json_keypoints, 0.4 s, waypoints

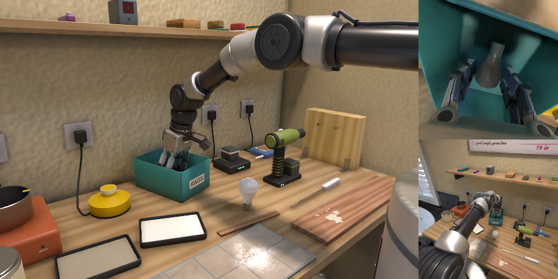R 744 111 36, 26 8 -96, -38 93 -2, 61. Camera 2 511 404, 77 -57 -29, -59 -81 0
{"arm": {"points": [712.6, 100.9, 151.0, 758.9, 73.4, 36.4, 728.5, 148.3, 34.7]}}

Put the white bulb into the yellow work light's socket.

{"arm": {"points": [682.7, 89.5, 244.3, 734.4, 44.1, 128.9, 695.4, 158.5, 129.7]}}
